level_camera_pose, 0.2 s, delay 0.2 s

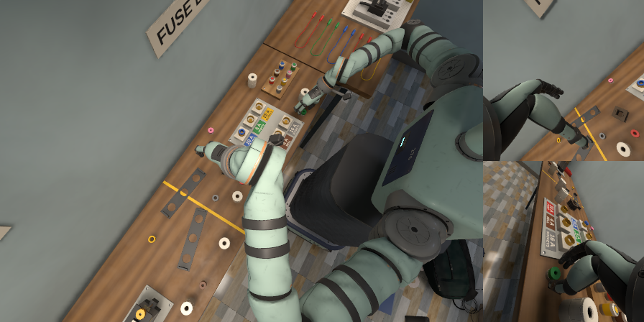R 270 829 476, 0 100 0, -91 0 -41, 34, tips 13 16 104, 18 62 105, 3 63 105. L -40 536 166, 0 100 0, 86 0 -51, 81, tips 13 10 103, 18 -89 104, 3 -90 105. Base. Camera 860, 2 95 30, 100 -2 0
R568707369500600500409500459034t500500500i500500500m500500500 L490634291500600500586500449081t500500500i500500500m500500500 B500500500

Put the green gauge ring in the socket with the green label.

R568709369500600500409500459020t500507500i500491500m500491500
